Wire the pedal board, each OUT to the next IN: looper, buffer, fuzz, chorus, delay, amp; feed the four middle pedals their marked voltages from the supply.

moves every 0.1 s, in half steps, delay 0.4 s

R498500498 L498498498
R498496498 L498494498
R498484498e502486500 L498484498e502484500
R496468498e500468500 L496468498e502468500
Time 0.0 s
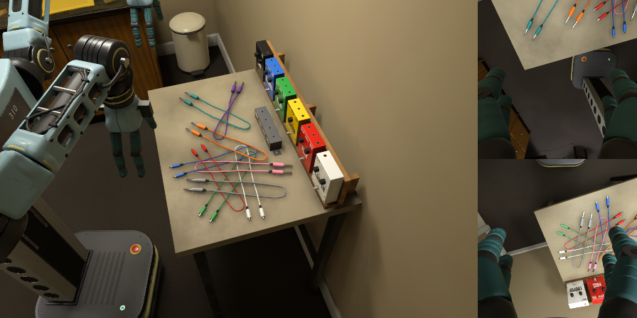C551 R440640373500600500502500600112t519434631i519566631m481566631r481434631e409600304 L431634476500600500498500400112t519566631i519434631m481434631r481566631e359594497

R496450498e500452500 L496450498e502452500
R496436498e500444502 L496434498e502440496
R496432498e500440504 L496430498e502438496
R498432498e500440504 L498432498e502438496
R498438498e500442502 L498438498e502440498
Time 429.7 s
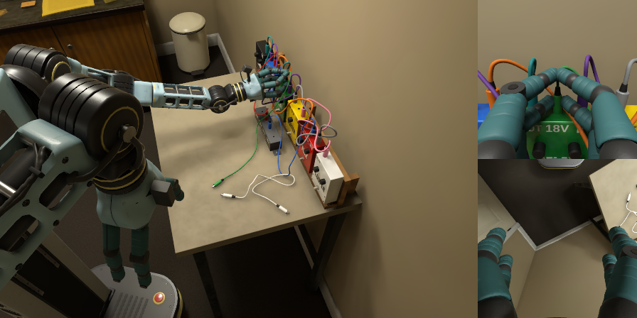C551 R464611308500600500522500597112t519434631i519566631m481566631r481434631e420570247 L527680475596488527527500404000t519505631i519495632m481490630r481511630e408656437

hold
hold
hold
Lt500479487i500534475m500530481r500470481
L496498498t500491494i500518488m500517491r500482491
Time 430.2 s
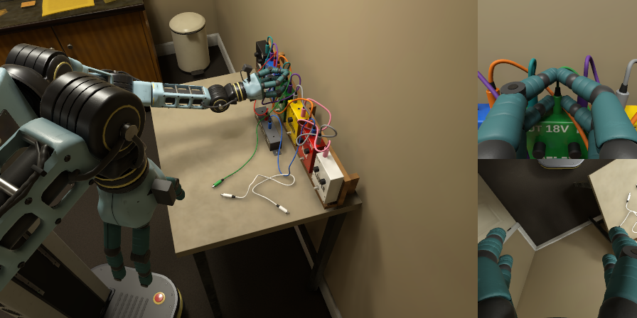C551 R464611308500600500522500597112t519434631i519566631m481566631r481434631e420570247 L527680475596488527527500404000t519505631i519495632m481490630r481511630e407657437

Lt500505499i500497497m500501499r500499499
Lt500510501i500489499m500495501r500505501
Lt500510501i500489500m500494501r500505501
Li500492501r500505501
hold
Lm500498500r500504500
Lr500503500
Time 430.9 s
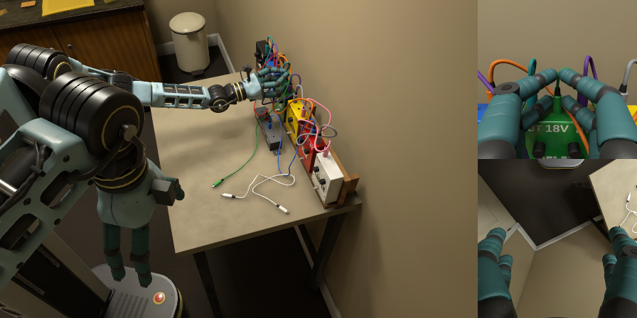C551 R464611308500600500522500597112t519434631i519566631m481566631r481434631e420570247 L527680475596488527527499404008t519513631i519488631m481486631r481513631e407657437

Lt499502501
Lm500497501r500502501
hold
Lt500502500
Lm500497501
hold
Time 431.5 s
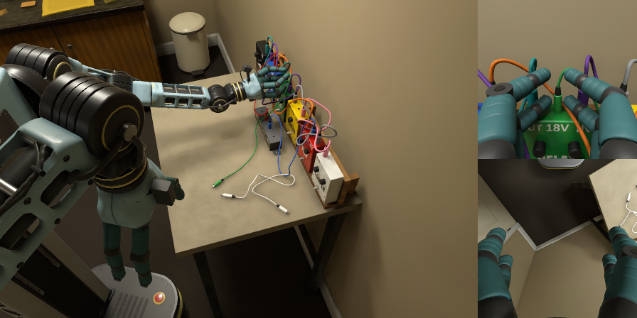C551 R464611308500600500522500597112t519434631i519566631m481566631r481434631e420570247 L527680475596489527527499404014t518515631i519485631m481486631r481516631e407657437

Lm500497501
L494496497m500496501
L477494491500502504500t501501501
L458490483497504508500
L444486478496510520500m500499500
L443484473492516531500t500501500i500497500m500499500r500502500
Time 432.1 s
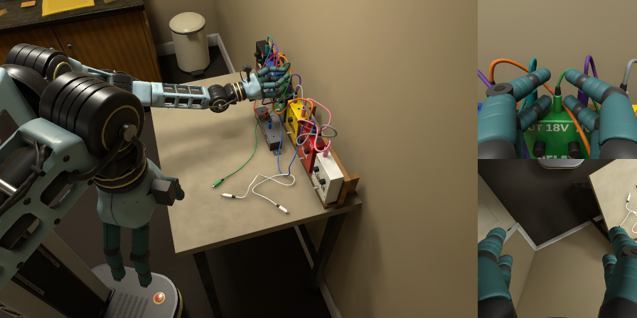C551 R464611308500600500522500597112t519434631i519566631m481566631r481434631e420570247 L527680475596489527527499404015t518516631i519485631m481485631r481516631e407657437

L445484468491518541500r500501500
L450486462493520545500
L453490456493518547500
L453492452494516550500e452478513
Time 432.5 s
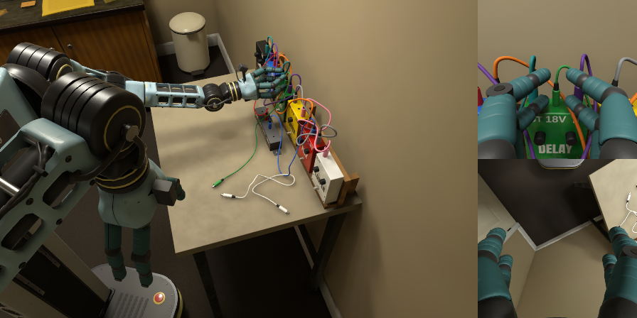C551 R464611308500600500522500597112t519434631i519566631m481566631r481434631e420570247 L521679472597495524524499403016t519517632i519485631m481482632r481518632e396656439

L451496448494512552500e461486504
L452496446494508552500e473490503
L452500442494504554500e486498498
L454504441494498554500e498500500
